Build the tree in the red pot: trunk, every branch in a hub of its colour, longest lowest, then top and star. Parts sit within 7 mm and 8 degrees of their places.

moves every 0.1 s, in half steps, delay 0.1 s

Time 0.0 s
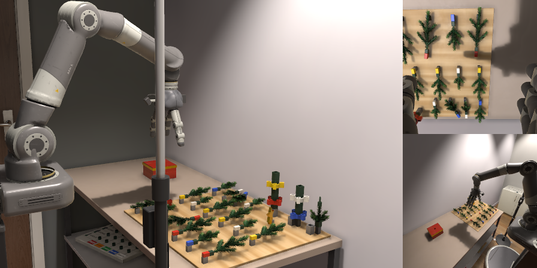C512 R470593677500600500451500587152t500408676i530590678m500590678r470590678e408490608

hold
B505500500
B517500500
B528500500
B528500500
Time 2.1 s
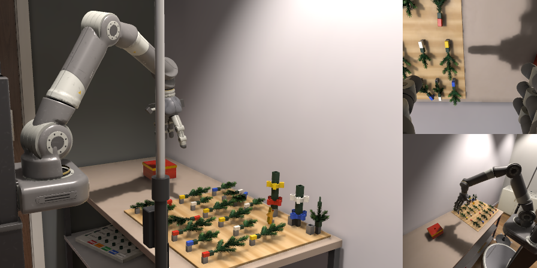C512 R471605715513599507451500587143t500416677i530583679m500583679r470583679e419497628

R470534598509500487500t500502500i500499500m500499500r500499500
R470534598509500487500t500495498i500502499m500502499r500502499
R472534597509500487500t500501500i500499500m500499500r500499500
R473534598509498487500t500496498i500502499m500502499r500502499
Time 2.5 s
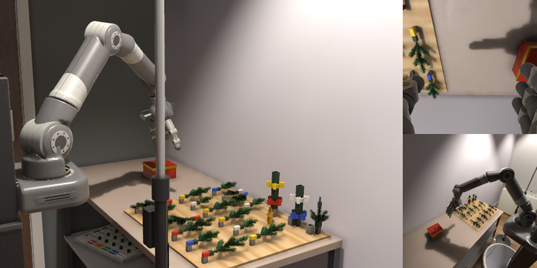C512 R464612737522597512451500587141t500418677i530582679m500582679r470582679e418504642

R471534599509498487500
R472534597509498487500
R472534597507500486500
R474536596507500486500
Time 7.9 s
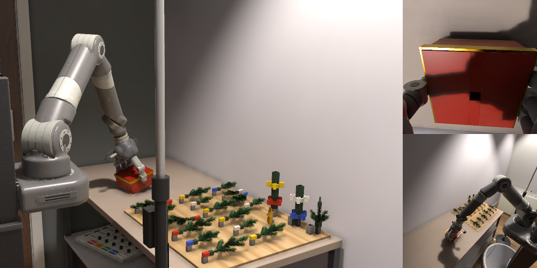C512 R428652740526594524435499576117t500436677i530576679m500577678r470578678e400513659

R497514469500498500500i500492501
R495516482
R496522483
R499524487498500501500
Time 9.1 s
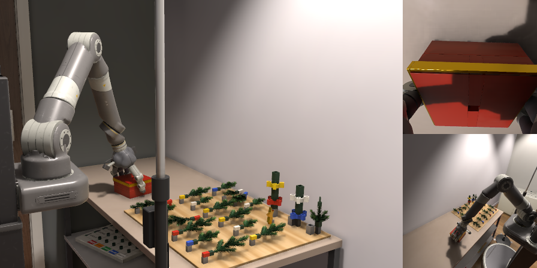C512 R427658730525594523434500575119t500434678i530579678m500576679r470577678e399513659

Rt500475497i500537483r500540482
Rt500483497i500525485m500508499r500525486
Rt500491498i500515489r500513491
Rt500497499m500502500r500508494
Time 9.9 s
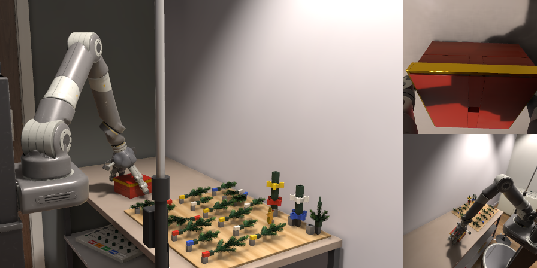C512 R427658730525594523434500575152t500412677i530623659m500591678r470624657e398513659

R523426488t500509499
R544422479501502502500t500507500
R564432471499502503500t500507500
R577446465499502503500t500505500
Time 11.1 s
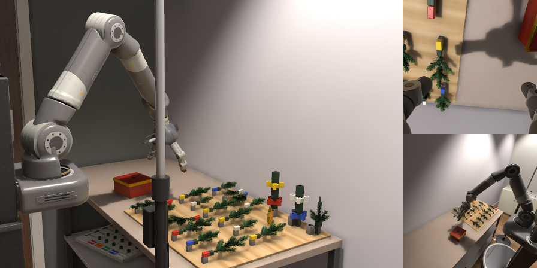C512 R474628708522595521437497578135t500431676i530622660m500590678r470625657e423498628

R591478456499504503500
R590478459501502502500
R592480458501502502500t500502500
R591480456499504503500
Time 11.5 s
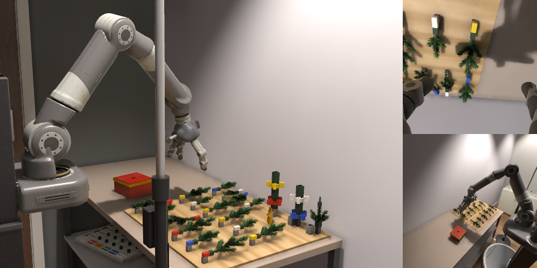C512 R494623699521595521439496579133t500434675i530622660m500590678r470625657e432499619

R591478456499504503500t500495501i500502498m500491503r500499502
R590478459501504502500t500493500i500503497m500496500r500500501
R592478458501504502500t500502500m500489499
R591480456m500492499
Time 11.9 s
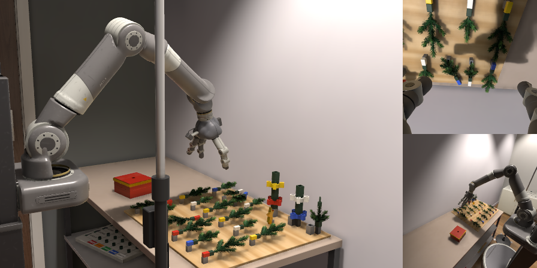C512 R515618689519596521441494581131t500430676i530621660m500584679r470625657e441503613

R592478458501502502500t500505500m500490499
R592478458499504503500t500503500m500489500r500501499
R592478458t500502500m500489500
R590480459501502502500t500503500m500488500
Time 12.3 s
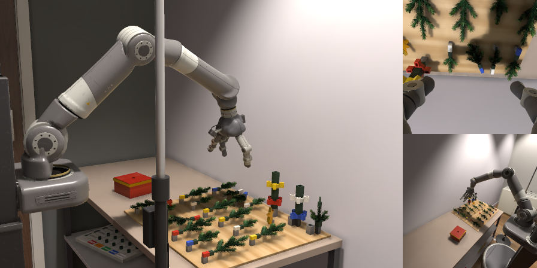C512 R535613679518596520443493582112t500435676i530621660m500571678r470623659e450509609

R589482457501504502500t500504500m500488500
R589488457t500505500m500488500
R587492458500502500500t500506500m500488500
R580502462501504502500t500507500m500488500
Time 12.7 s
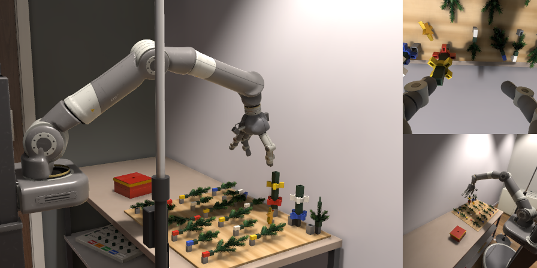C512 R555610670516597520444492583094t500439676i530621660m500557678r470623659e460519607

R570518469t500507500m500488500
R548530479t500508500m500488500
R524534489t500508500m500488500
R507524496t500511500m500488500
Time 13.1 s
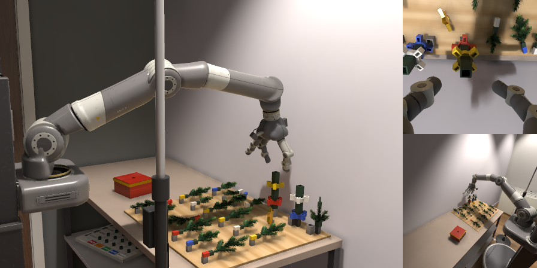C512 R569614664515597521446491583073t500446676i530621660m500542678r470623659e469534608

Rt500512500m500488500
R500502500t500512500m500495500
Rt500512500m500495500
Rt500512500
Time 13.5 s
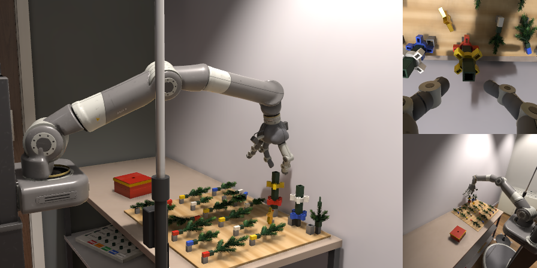C512 R569617663516597521446491583049t500459676i530621660m500531678r470623659e469535608

Rt500506499i500502498m500487497r500501499
Rt500513496i500498501m500477492r500497502
Rt500502500i500503497m500499500r500502498
Rt500501501i500503497m500509503r500505496
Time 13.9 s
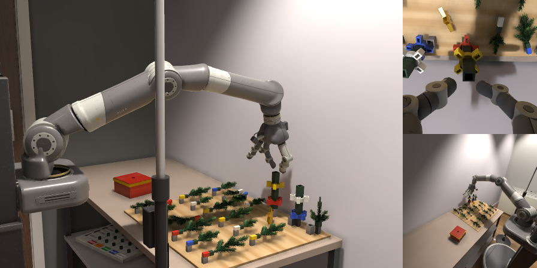C512 R569617663516597521446491584021t500470674i530618663m500515674r470619662e469535608

Ri500507493r500503497
Rr500504496
hold
hold
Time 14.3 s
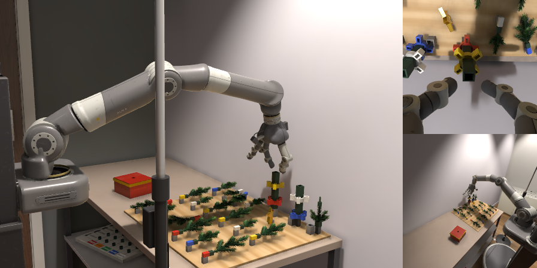C512 R569617663516597521446491583035t500469676i530619662m500527678r470623658e469535608

R496516500498502501500
R493534500t500504500m500495500
R496538500t500505500
R500530500t500505500m500494500
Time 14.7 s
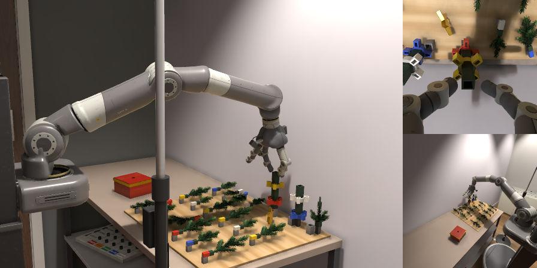C512 R568622663516597520446492584032t500470676i530619662m500526678r470624657e470536608

R500516500t500505500m500494500
Rt500505500m500494500
Rt500505500m500494500
Rt500505500m500494500
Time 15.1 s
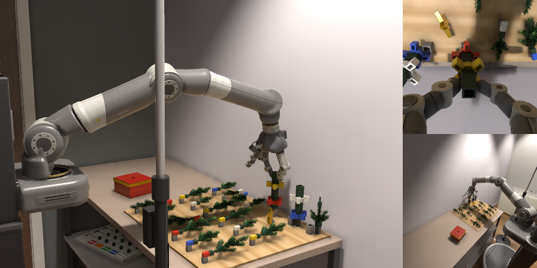C512 R568625663516597520446492584019t500476676i530619662m500519678r470624657e470537608

R500500500t500501500m500498499
R500498500t500508497i500504497m500487494r500497503
R500486500t500515493i500501500m500476488r500493506
R500472500t500521491i500496503m500469484r500493506
R498464501i500491507r500492506
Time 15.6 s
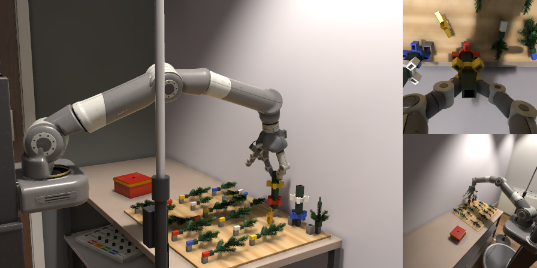C512 R568624663516597520446492584015t500478676i530621661m500516678r470622659e470536608

R500460500i500492506r500492506
R500450500i500495503r500492506
R500440500i500498501r500492505
R498448501r500492505
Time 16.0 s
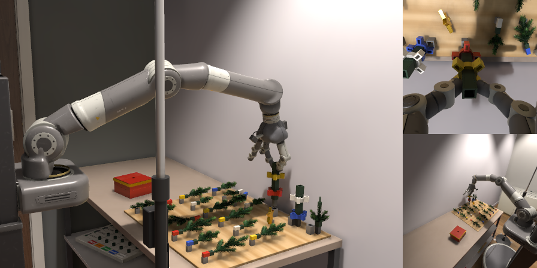C512 R568614663516597520446492584014t500479675i530608670m500516677r470612667e469534608

R500464500i500503498r500492505
R500484500r500492505
R500494500r500492504
hold
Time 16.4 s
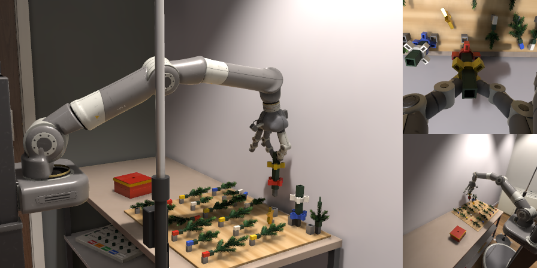C512 R568606664516597520446492584014t500479675i530604673m500516677r470603673e467532609

hold
R481500507i500503498r500497501
R460498519500498500500
R435494532
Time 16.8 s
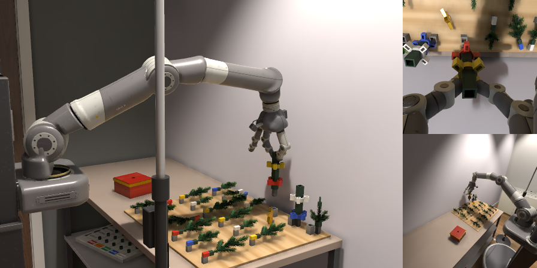C512 R567606664516597520446492584014t500479675i530605672m500516677r470597675e467530609

R417496541500496500500
R407498543
R405496545501496502500
R404496547
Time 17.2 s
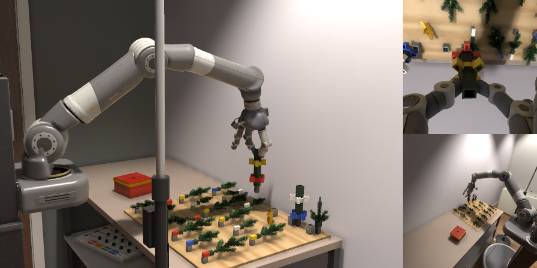C512 R549606673516597520444492583014t500479675i530605672m500516677r470595676e457516608

R404498547498496501500
R404498547498494501500
R406496546
R405496545501496502500
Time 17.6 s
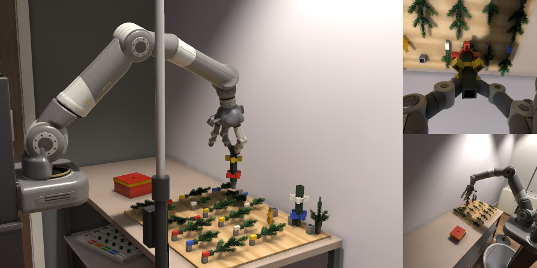C512 R528605683515597520442492581014t500479675i530605672m500516677r470595676e446506609

R404496547
R406498546498496501500
R406498546498494501500
R406496546
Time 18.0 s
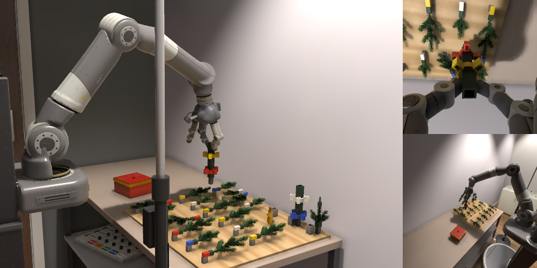C512 R506605693514597521440492579014t500479675i530605672m500516677r470595676e436499612

R403496546501496502500
R404498547500496500500
R406498546500496500500
R406496546501496502500
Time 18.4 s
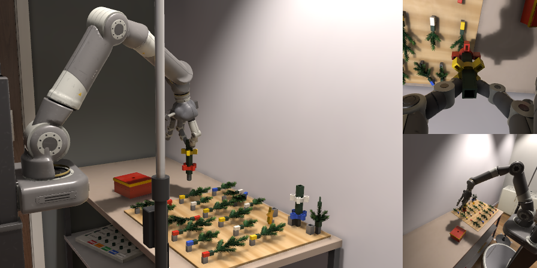C512 R485604704514597521437492577014t500479675i530605672m500516677r470595676e427495615

R406496546501496502500
R406498546498496501500
R404498547498496501500
R406498546500496500500
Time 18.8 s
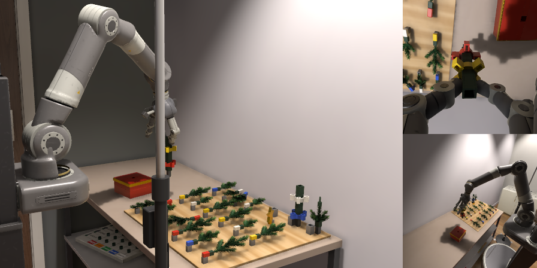C512 R464604714513597522435492576014t500479675i530605672m500516677r470595676e419493618

R409498544500496500500
R413500542501496502500
R416504540501496502500
R424508537500496500500
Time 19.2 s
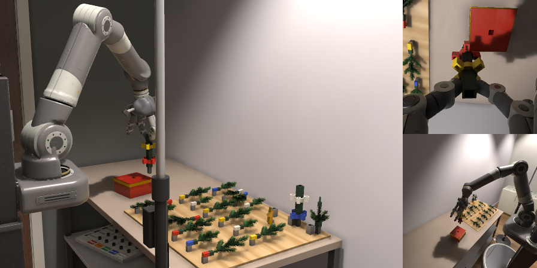C512 R443603724512597522433492574014t500479675i530605672m500516677r470595676e414492623

R433512533500496500500
R455518522
R476522511
R492514503
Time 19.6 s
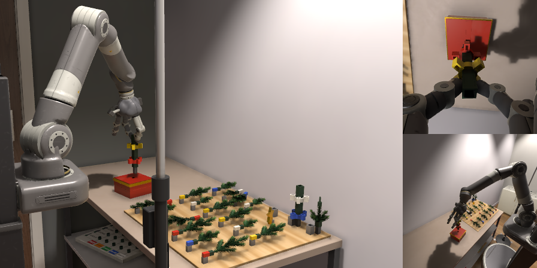C512 R428606731512597522431492572014t500479675i530605672m500516677r470595676e411494629

hold
hold
hold
hold
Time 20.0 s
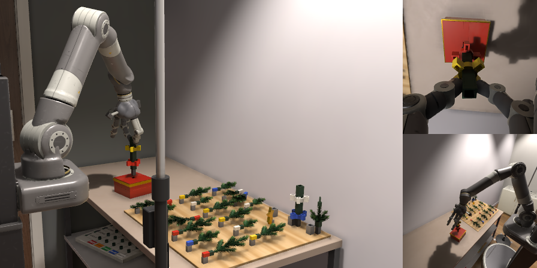C512 R427608732511597522431492572014t500479675i530605672m500516677r470595676e411495630

R498506501
R497514499
R499518498
R500518500
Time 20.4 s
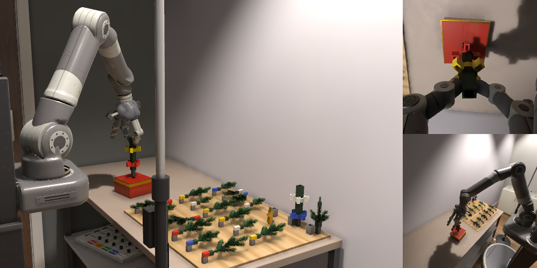C512 R427610732511597522431492572014t500479675i530605672m500516677r470595676e411495631

R500518500
R499520498
R501526497
R501530497
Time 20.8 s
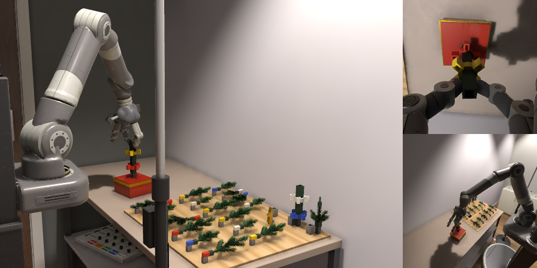C512 R427613732512597522431492572014t500479675i530605672m500516677r470595676e412496632

R502532499
R500528500
R499520498
hold
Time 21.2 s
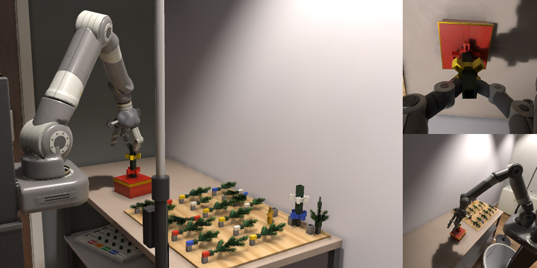C512 R427618732512597522431491572014t500479675i530605672m500516677r470595676e413497634

hold
hold
R502504499t500510496i500501499m500484494
R502500499t500500501i500501500m500499500
R500498500t500499500i500501500m500501500
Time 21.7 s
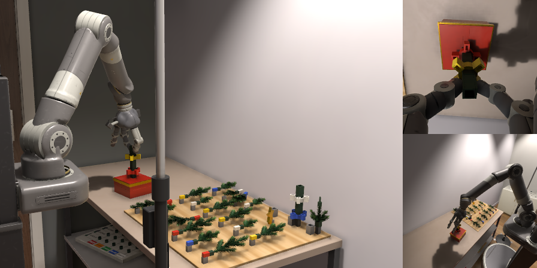C512 R427618732511597522431492572014t500479675i530604673m500517677r470595676e412497634

Rt500497500m500502500
Rt500497499m500503499
Rt500492500i500505497m500509500r500508496
Rt500491500i500512491m500509500r500517491
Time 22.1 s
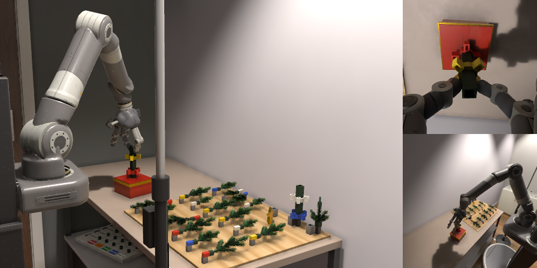C512 R427618732511597522431492572021t500476675i530605672m500520677r470595676e412497634

Rt500495501i500509493r500517490
Rt500498500i500512490r500516489
Ri500511491r500514489
R502496499
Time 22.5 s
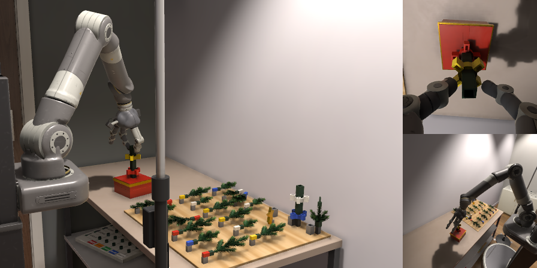C512 R427618732511597522431492572035t500469676i530617663m500528678r470615665e413497634

R503480498i500505496
R510462494r500504498
R535448480
R561444465502502499500i500501499r500502499
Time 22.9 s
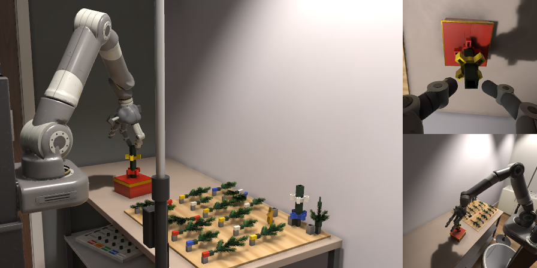C512 R429612731511597522431492572035t500469676i530624658m500528678r470624657e412496632

R578452455
R585460448500504500500
R590468447500504500500
R591474446
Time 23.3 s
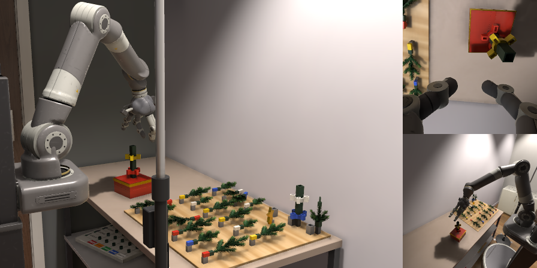C512 R447602721513596523433491573035t500469676i530625657m500528678r470625657e413491621

R591478446501504497500
R592480448
R591482446500504500500
R593484445500504500500
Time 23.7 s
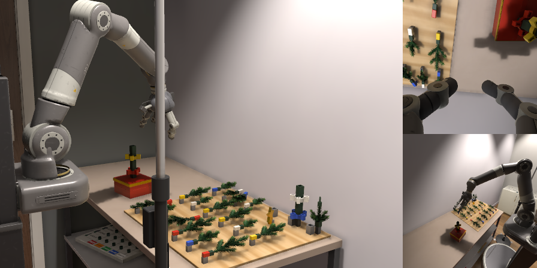C512 R467597709514596524434491575035t500469676i530625657m500528678r470625657e415489613

R593488445501504497500
R591490446501504497500
R592492448502504499500
R594494447501504497500
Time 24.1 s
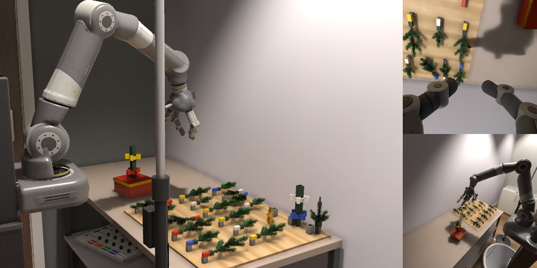C512 R488594696515596524436491576035t500469676i530625657m500528678r470625657e420490608

R593496445501506497500
R591500446502506499500
R593504445502506499500
R593506445499506498500
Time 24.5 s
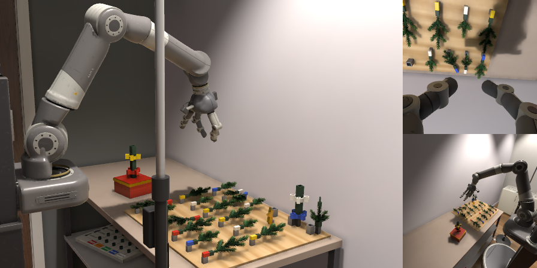C512 R509593684517595524439491579035t500469676i530625657m500528678r470625657e428493605

R591508446501506497500
R592510448501506497500
R593512445501506497500
R593516445501506497500
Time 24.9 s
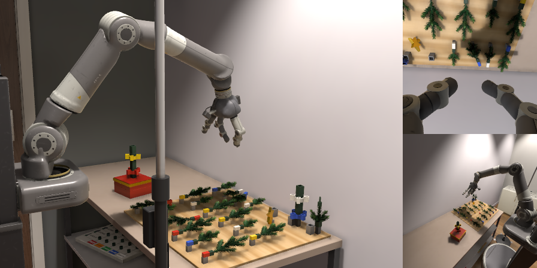C512 R530595672519595524442491581035t500469676i530625657m500528678r470625657e438498603

R591518446501506497500
R591520449501506497500
R591524449501506497500
R590526447501506497500
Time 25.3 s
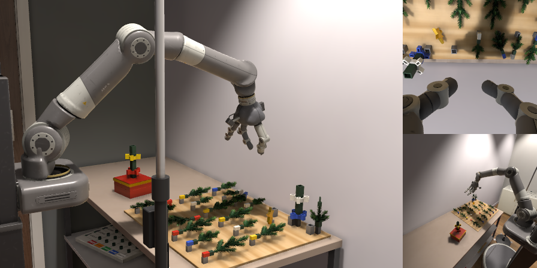C512 R551600660521595523446492584035t500469676i530625657m500528678r470625657e450508600

R590528447502506496500
R586530449502506496500
R581534452501506497500
R578540455501506497500
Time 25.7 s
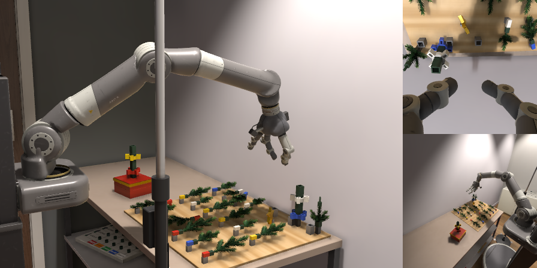C512 R571606649523595523450491586035t500469676i530625657m500528678r470625657e463521598

R571548459501506497500
R558554465501506497500
R535552480
R515540493
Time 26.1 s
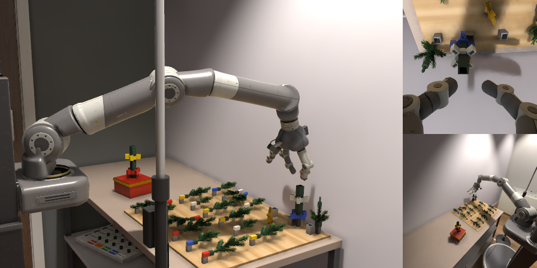C512 R585617640524594522453491588035t500469676i530625657m500528678r470625657e473539598

R504520500
hold
hold
hold
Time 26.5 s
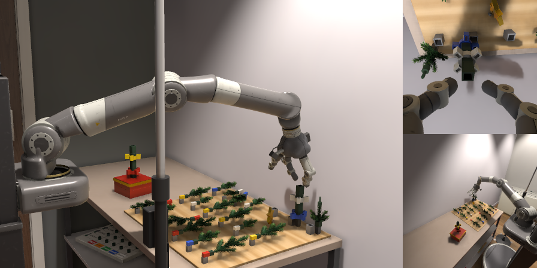C512 R586622640525594522453491588035t500469676i530625657m500528678r470625657e474543598

hold
R500510500
R499522498
R499530498
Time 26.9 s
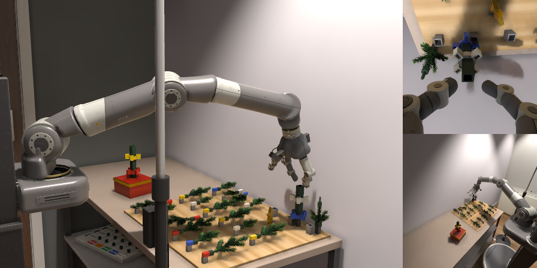C512 R586623640525594522453492588035t500469676i530625657m500528678r470625657e474543598

R498530501t500503500m500497500
R498526501t500504500m500496500
R500518500t500504500
R500510500t500504500m500496500
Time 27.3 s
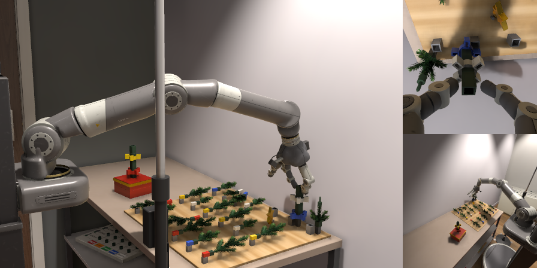C512 R586629640525594522453492588030t500472675i530625657m500525678r470625657e475544598

Rt500504500m500496500
Rt500504500m500496500
Rt500504500m500496500
Rt500504500m500496500
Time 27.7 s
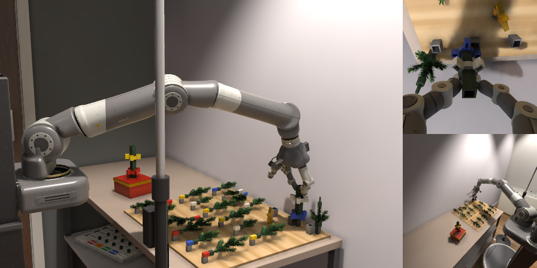C512 R586630640525594522453492588022t500476675i530625657m500521678r470625657e475545598

R500496500t500504500m500496500
R500486500t500499500m500500501
R500472500t500506498i500497503m500489496r500498502
R500464500t500514494i500493506m500477489r500494505
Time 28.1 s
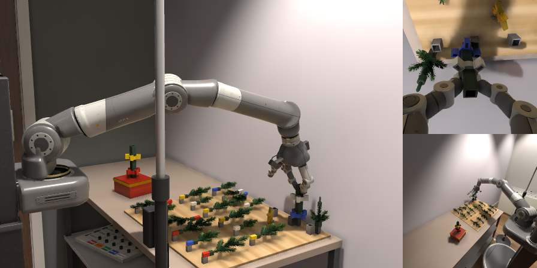C512 R586628640525594522453491588019t500478676i530625657m500520679r470625657e475544598

R500460500t500520492i500493506m500470485r500491508
R500448500i500492506r500492507
R500440500t500520492i500492506r500492506
R499448498i500492506r500492506
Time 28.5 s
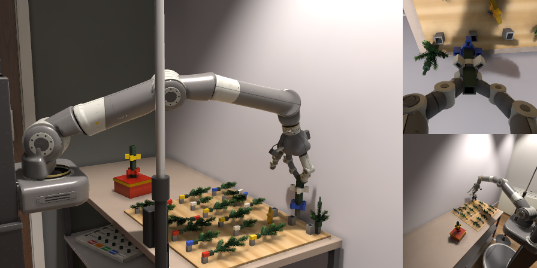C512 R586617640525594523453492588014t500480675i530616664m500517677r470617664e474541598

R499466498i500492505r500494504
R500482500i500492505r500498501
Ri500492505
Ri500492505
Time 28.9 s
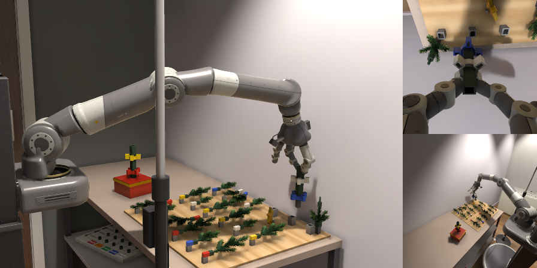C512 R586611640525594522453492588014t500480675i530607670m500517677r470605672e473539599

Ri500492504
R498498501500502500500
R485494510500504500500
R465490523500508500500i500496501r500505497
